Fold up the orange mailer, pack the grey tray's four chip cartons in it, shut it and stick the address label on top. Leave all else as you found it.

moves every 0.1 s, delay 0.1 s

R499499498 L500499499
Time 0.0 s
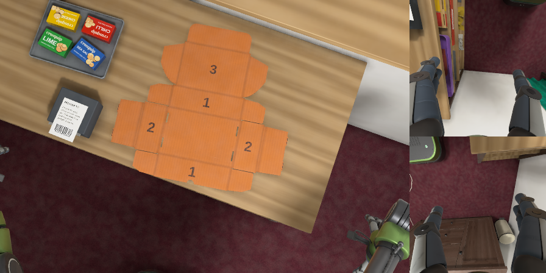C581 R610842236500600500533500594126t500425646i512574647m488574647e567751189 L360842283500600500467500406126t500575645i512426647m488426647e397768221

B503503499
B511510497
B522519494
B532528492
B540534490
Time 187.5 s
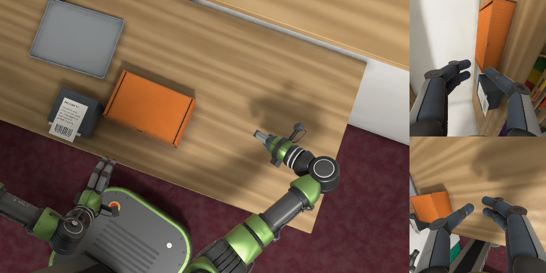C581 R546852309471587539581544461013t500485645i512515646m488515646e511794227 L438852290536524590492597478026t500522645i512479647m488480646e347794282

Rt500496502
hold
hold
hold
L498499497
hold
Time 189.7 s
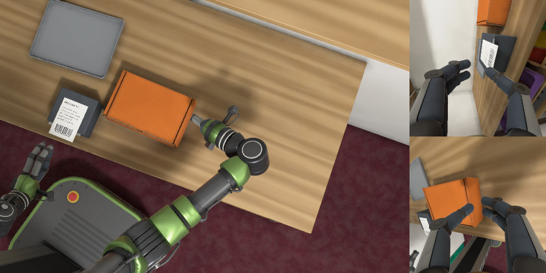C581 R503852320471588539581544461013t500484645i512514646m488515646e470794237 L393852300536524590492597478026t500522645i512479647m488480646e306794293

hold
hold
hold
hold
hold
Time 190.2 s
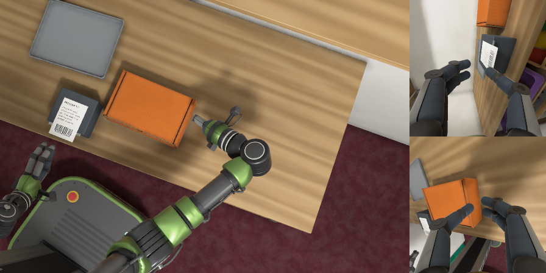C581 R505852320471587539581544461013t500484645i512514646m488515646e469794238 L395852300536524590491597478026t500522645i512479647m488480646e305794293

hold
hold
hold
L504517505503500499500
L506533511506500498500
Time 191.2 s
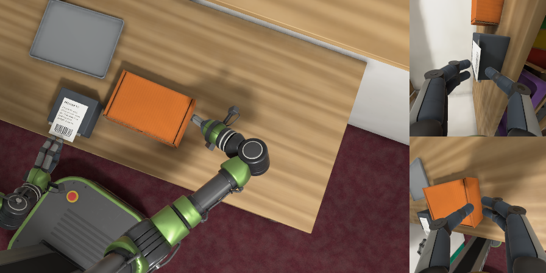C581 R504852320471587539581544461013t500484645i512514646m488515646e469794238 L398865307537517592493599484026t500522645i512479647m488479646e308797285

L506500515
L504500511
hold
hold
Lt500496500i500504500m500504500
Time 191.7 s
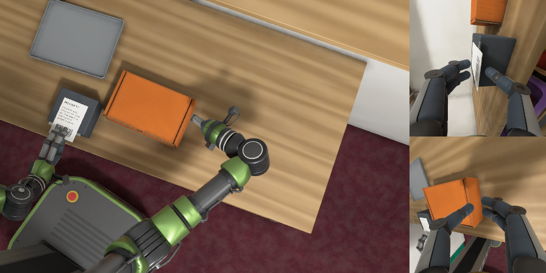C581 R504852320471587539581544461013t500484645i512514646m488515646e469794238 L400866313537517591493598484026t500522645i512479647m488479646e307797279

L499499499t500495500i500505500
Lt500495500i500505500m500505500
Lt500495500i500505500m500505500
Lt500495500i500505500m500505500
Lt500495500i500505500m500505500
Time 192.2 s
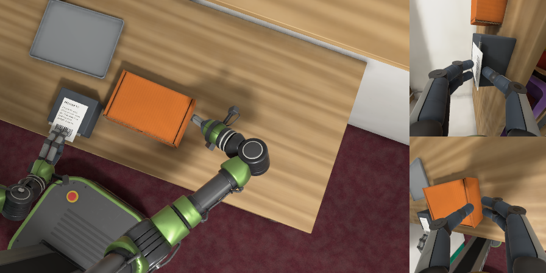C581 R504852320471587539581544461013t500484645i512514646m488515646e469794238 L400865312537517591493598484014t500516645i512485647m488485646e306797279

Lt500495500i500505500m500505500
Lt500495500i500505500m500505500
Lt500495500i500505500m500505500
Lt500495500i500505500m500505500
Lt500499499i500502499m500501499
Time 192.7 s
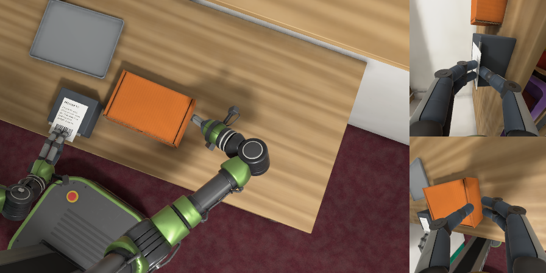C581 R504852320471587539581544461013t500484645i512514646m488515646e469794238 L400865312537517591493598484000t500508646i512492647m488492647e306797279

Lt500495497i500505498m500504498
Lt500490494i500508496m500508496
Lt500488494i500509496m500509496
hold
Li500509496
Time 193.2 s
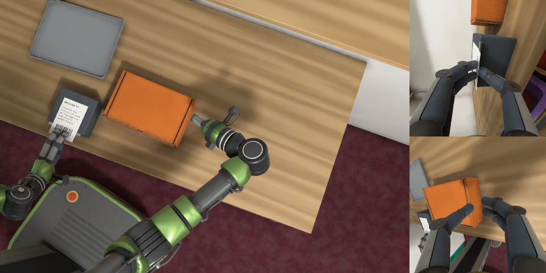C581 R504852320471587539581544461013t500484645i512514646m488515646e469794238 L400865313537517591493599484000t500507644i512493646m488493646e306797279

hold
L498499496
L496498490
L493495483
L491490478
L491484477t500491496i500510495m500509496
L491478478
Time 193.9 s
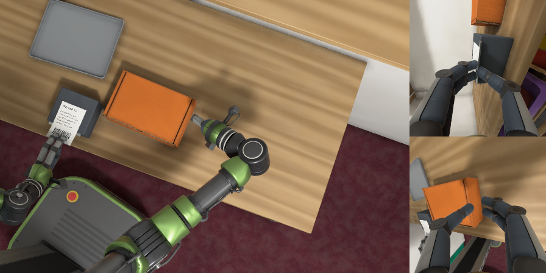C581 R504852320471587539581544461013t500484645i512514646m488515646e469794238 L398864309537517591493599484000t500505644i512493647m488493646e306797284

L490472477
L489467474
L493466474
L500468478
L516475491
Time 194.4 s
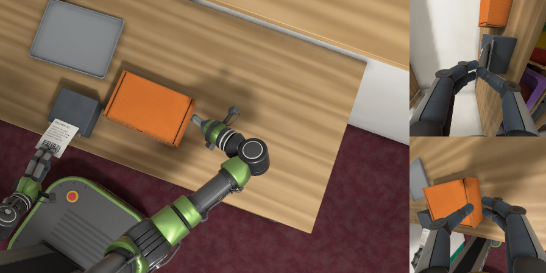C581 R504852320471587539581544461013t500484645i512514646m488515646e469794238 L395853298537518591493598484000t500506644i512493646m488493646e308795295

L536485507
L552493521
L560498528
L563500531
L564500533500501500500
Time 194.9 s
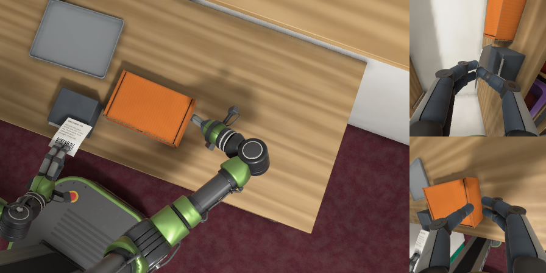C581 R504852320471587539581544461013t500484645i512514646m488515646e469794238 L409846301536518591493598484000t500506644i512493646m488493646e312799284

L565501533
L565500533t500492497m500510496
L564501532
L564500532
L564501532
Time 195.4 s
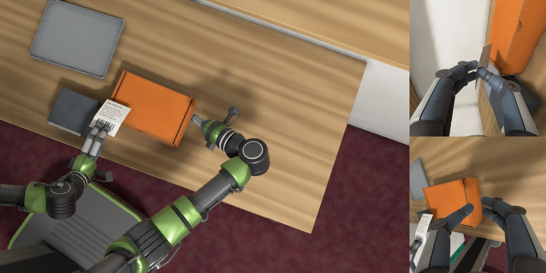C581 R504852320471587539581544461013t500484645i512514646m488515646e469794238 L436847315537517591493598484000t500506644i512493646m488494646e332804272

L564500532500501500500
L552500527
L532499517
hold
hold
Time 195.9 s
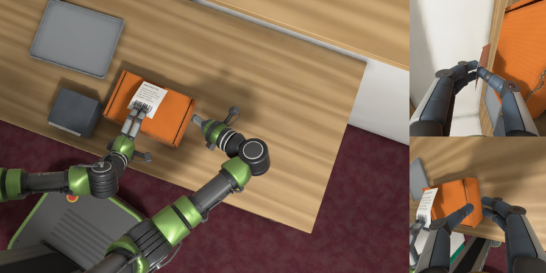C581 R504852320471587539581544461013t500484645i512514646m488515646e469794238 L461847327537517591493599484000t500506644i512493646m488494646e356804272

hold
hold
hold
hold
L499506499498500500500
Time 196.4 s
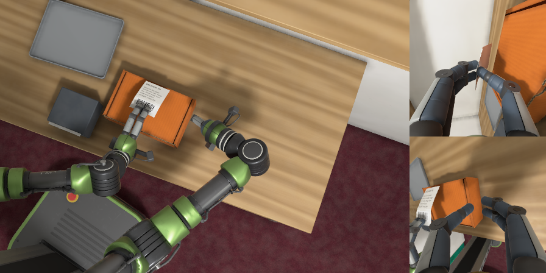C581 R504852320471587539581544461013t500484645i512514646m488515646e469794238 L461847327538517591493598484000t500506644i512493646m488494646e357804273

R496499502 L499511499496500501500
R480500512496497500500 L499516499494500502500
R462502524492495499500 L499516499492500503500
R448503533488493499500 L498516499488500505500
R443504537488493499500 L497515498484500507500
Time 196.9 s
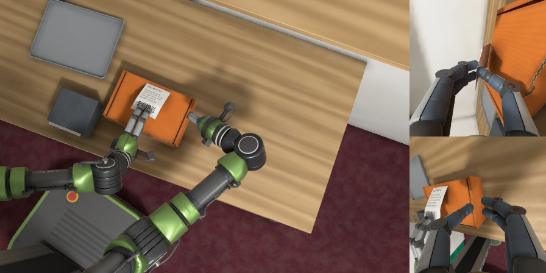C581 R499853323470589535582543461013t500484645i512514646m488515646e467794240 L462852327537523590491597479000t500506644i512493646m488494646e358804273

R443504537488493499500 L497515497479500508500
R443505536488493499500 L497513496477500509500
R442509531491494500500 L498509497483500507500
R444513526495496500500 L499504498490501504500
R458517517
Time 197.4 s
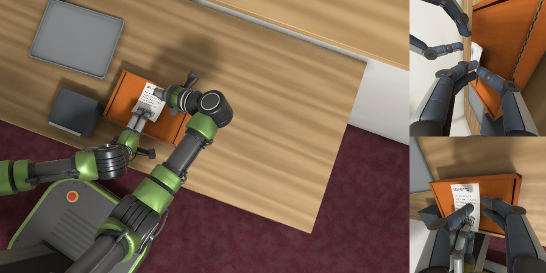C581 R476855338469594515586535463013t500484645i512514646m488515646e462790252 L461858326533550580481586454000t500506644i512493646m488494646e361803275

R475518509 L499499499499500500500
R490518503500500500500
R496517500 Lt500492497i500510495m500510495
R499513499
Ri500503502m500505503
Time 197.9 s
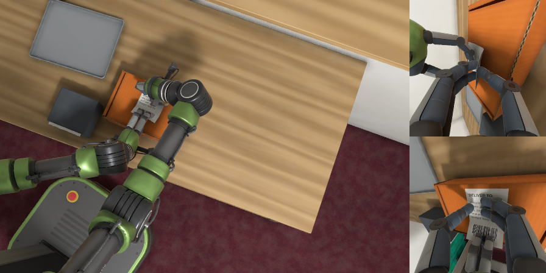C581 R465862343468594513587534464010t500484645i512512645m488511644e459789257 L460859326533553578479585451000t500506644i512493646m488494646e362803275

Ri500506503m500508504
R497508498i500508504m500510505
Ri500510505m500511506
Ri500511505m500513506
Ri500512505m500514506 Lt500496499i500505498m500505498
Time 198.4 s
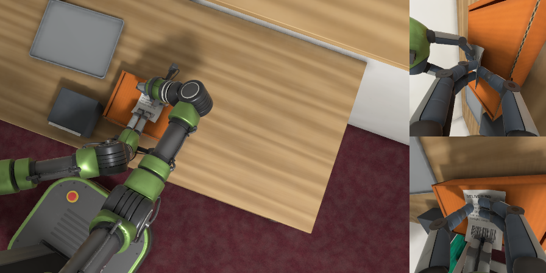C581 R465863343469594513587534464007t500484645i512509644m488508643e460788257 L461859326533553578479585451000t500506645i512494646m488494646e362803275

Ri500513505m500516506 Lt500499500i500500501m500500501
Ri500515506m500517507 Lt500501500i500498500m500498500
Ri500516506m500518507 Lt500502499i500497499m500497499
Ri500516506m500519507 Lt500503499i500496499m500496499
Ri500517506m500520506 Lt500507499i500492500m500491500
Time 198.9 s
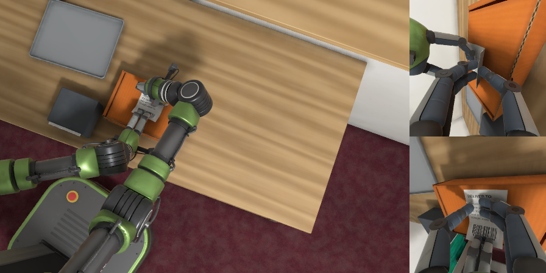C581 R465862343469594513587534464009t500484645i512510645m488510645e460788257 L461859326533553578480585451001t500510646i512492646m488493646e362803275

Ri500518506m500520506 Lt500509499i500491501m500491501
Ri500518506m500521506 Lt500508500
Ri500519506m500522506 Lt500506499
Ri500520506m500523506 Lt500503500
Ri500520506m500524506 L498499497
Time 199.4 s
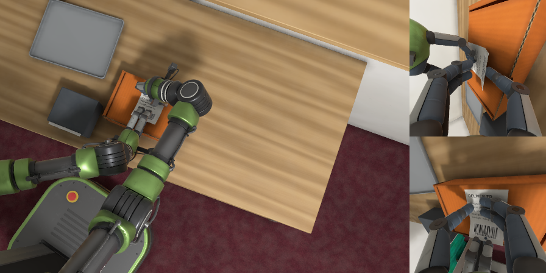C581 R465862343468594514587534464010t500484645i512512645m488511645e460788257 L461859326533553578480585451022t500521645i512483647m488483647e362803275

Ri500521506 L496498492
Rm500525506 L494498485500502500500t500498500
Ri500522506 L491498478500505500500
Rm500526507 L488499469499511500500t500495499
Ri500523507m500526506 L486500461499517501500t500495498
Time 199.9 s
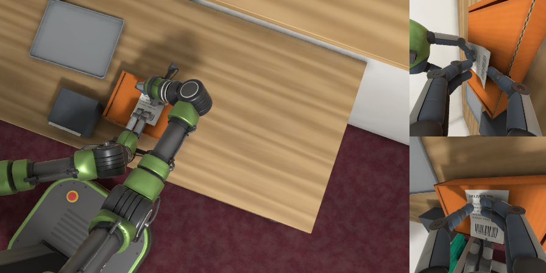C581 R465862343468594513587534464011t500484645i512512645m488512645e459789257 L460859324534552578479585452024t500524647i512482647m488483647e360803274

Ri500524507m500526506 L485504458499521501500t500494497
Ri500524507m500526506 L486510459499522501500
Ri500524506m500526506 L489521467499517500500t500495497
Ri500519505m500526506 L494536483499510500500t500499500
Rm500526506 L501541496t500504502
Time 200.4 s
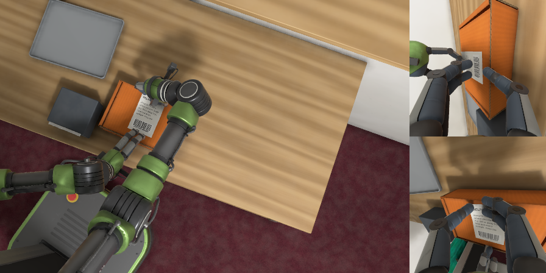C581 R464862343469594514587534464014t500484645i512516647m488515646e459788257 L454862309553552567467585459016t500515644i512482647m488483647e346805272

Ri500517504 L506535504t500511505
L507525508t500520508
Ri500516503m500524505 L505518510t500528511
Ri500515503m500523505 L505516510t500533513i500506499
Ri500514502 Lt500537514
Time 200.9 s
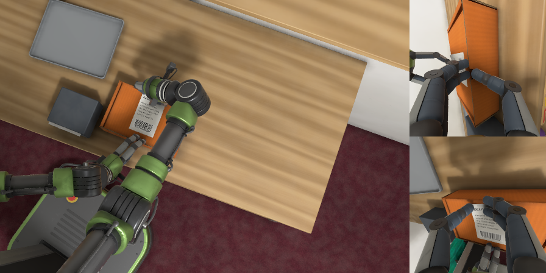C581 R464861343469594514587534464016t500484645i512518648m488517647e460788258 L454870307556551565467586461003t500498635i512477648m488479647e347805272

Rm500522505 Lt500542514i500508498m500504499
Ri500513502 Lt500547514i500509498
R501513497i500512502m500522505 L505515509t500550514i500510498m500505500
R501506497i500511502m500521505 L504510506t500552513i500510497m500505500
R500499496499499501500i500510502 L504505502498499502500i500510497
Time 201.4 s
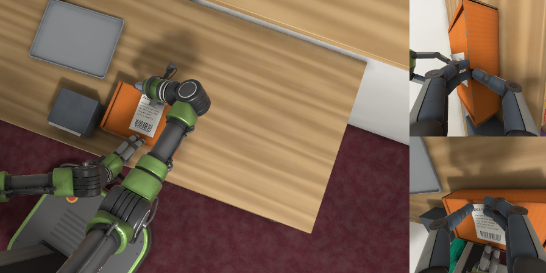C581 R464861343469594514587534464016t500484645i512519648m488517647e460788258 L454869307556551565467586461003t500499635i512478648m488480647e347805272

R499496493i500508502 L503500497t500551512i500509497
R497495488499499501500i500504501m500518504 L501497492i500507498m500501500
R497499485i500501500m500514502 L498500486t500540509i500503499m500498500
R496504485i500495499m500510501 L494499481t500488499
R496510488i500491498m500507501 L492506481t500474497i500503499
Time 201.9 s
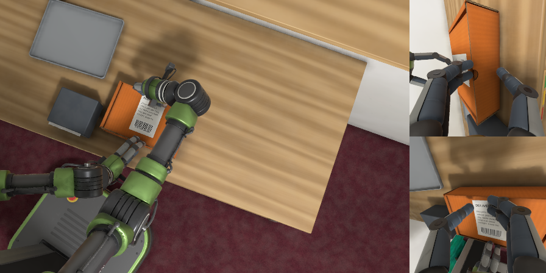C581 R463860342469594513587534465024t500484645i512526649m488525650e458791254 L455868305555553565466585459046t500547649i512484646m488484647e346805272

R496514491i500491498m500504500 L493513487t500477497i500501500
R497514495m500503500 L498517497t500488498i500496502
R497512495m500503501 L501516505t500495499
R494510489i500498499m500503502 L502511507i500496501
R490509480
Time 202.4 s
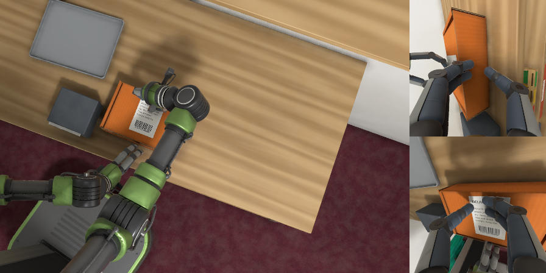C581 R463861339469594513588533465017t500484645i512516647m488520646e457792252 L453872301555553565466585460020t500520646i512484646m488482647e345805272

R486508473m500504503 L500501501
R485507469m500507504
R486506468 Lm500498501
R488506469i500503502
R488506469i500504502m500510504 Lm500497501
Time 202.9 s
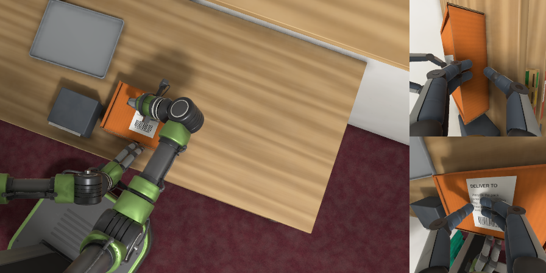C581 R459862330469594513588534465011t500484645i512512645m488513646e452798242 L453874302555553565466585459020t500520646i512482647m488483646e346805272

R489504471t500496500i500509502m500515504
R494493480499500500500t500489500i500518502m500525503
R502483494499500497500i500520502m500527503 Lm500496501
R513483517498501487500t500493500i500518501m500525501
R522490536497501477500i500504499m500513499
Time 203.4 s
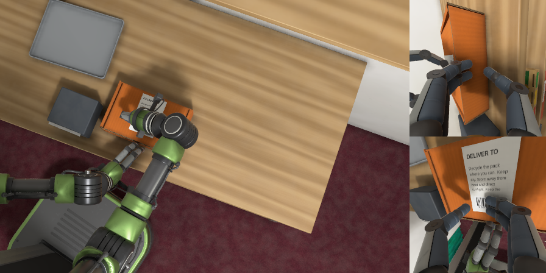C581 R456860321470594513588533465034t500476646i512525647m488528649e447801233 L453874302555553565466585459020t500520646i512482647m488483646e346805272

R526498547496502471500i500497499m500494498
R526504548496501470500i500494500m500488499
R518512535498501478500i500496500m500488499
R509519518 L499500499
R500518498
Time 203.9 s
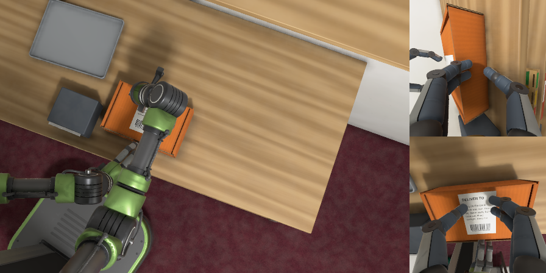C581 R467860338504600508593499463038t500473646i512527647m488529647e449796247 L453874302555553565466585459021t500520646i512482647m488481647e346805272

R495511484
R491510474 Lm500501500
R489510470m500499500 Lm500502500
R489510469t500497501
R488510469
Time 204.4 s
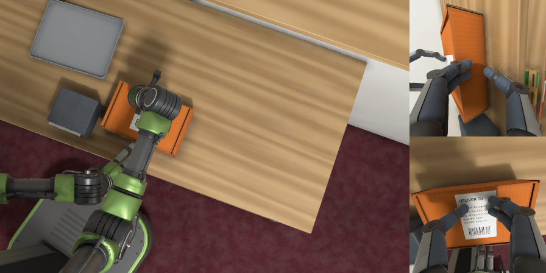C581 R465862335508599510593496462034t500475644i512527647m488526646e447798242 L453874302555553565466585459021t500520646i512482647m488481647e346805272

R488510468t500496502
R488510468t500495502
R488510468m500501501
R489508469t500494503 L499497498
R491497476 L496485491
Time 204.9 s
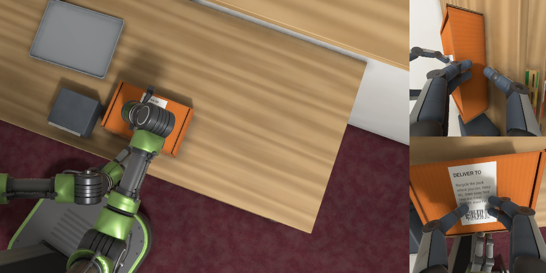C581 R461863324508599510592497462034t500475644i512527647m488525646e443802231 L453874302555553565466585459021t500520646i512482647m488482647e346805272

R496486484t500489503i500504500m500506501 L492470484500499500500t500504500i500496500m500496500
R509477489500500502500t500480501i500512500m500514500 L485458487498498499500t500512500i500488500m500488500
R523472489504499504500t500483499i500516500m500516500 L476453498496496497500t500520500i500480500m500480500
R540474483507499507500t500491498 L461458512491493494500t500520500i500479500m500479500
R551477478509499509500t500499499 L448466523487490491500
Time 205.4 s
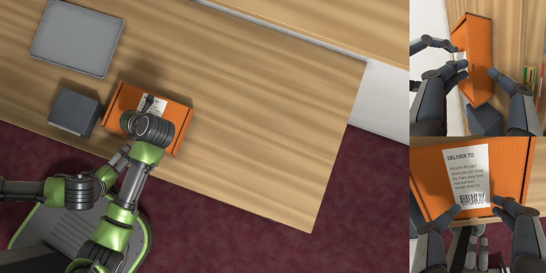C581 R463857318506599510593499462062t500457647i512536647m488537647e442803226 L449862298554554565468584457042t500531646i512471647m488471647e339805272

R559479476510499510500 L438472529485488490500
R561480475511499511500 L434474531484487489500
R561480475511499511500 L433475531484487488500
R558481475511499510500 L436476529485487489500
R541486482508500507500 L455483520490491492500
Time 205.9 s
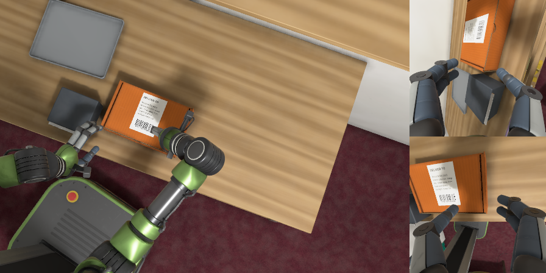C581 R486848308490596525592518465070t500456646i512543647m488542647e449803225 L425849310552560560487575435069t500544646i512457647m488457647e315800264

R522493490 L477490510
L493497503
hold
hold
hold
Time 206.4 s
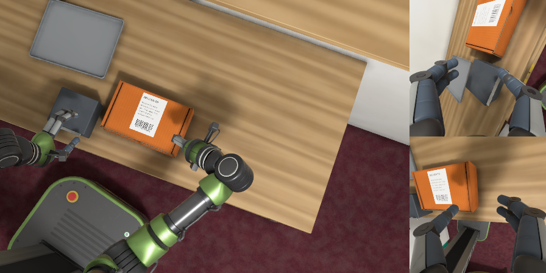C581 R496845304484593532591527467070t500456646i512543647m488543647e454801226 L414845315552562559498570428070t500544646i512457647m488457647e309797253

hold
hold
R498500499
R498500500
hold
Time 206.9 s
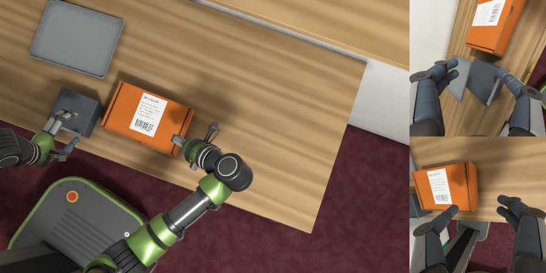C581 R496845304485594532591526467070t500456646i512543647m488543647e454801226 L413845315551562559498570428070t500544646i512457647m488457647e309797253

hold
hold
hold
hold
hold
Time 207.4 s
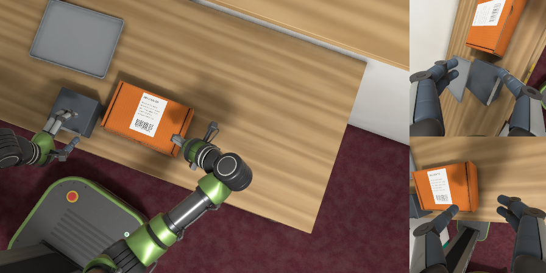C581 R496845304485594532591526467070t500456646i512543647m488543647e454802226 L413845315551562559498570428070t500544646i512457647m488457647e309797253

hold
hold
hold
hold
hold
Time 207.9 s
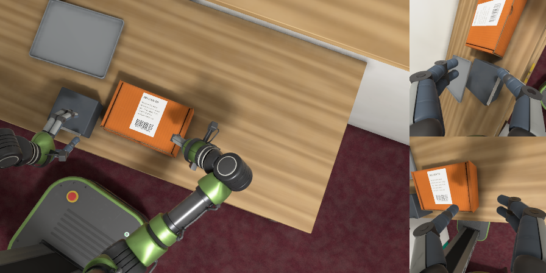C581 R496845304485594532591526467070t500456646i512543647m488543647e454802226 L413845315551562559498570428070t500544646i512457647m488457647e309797253

done
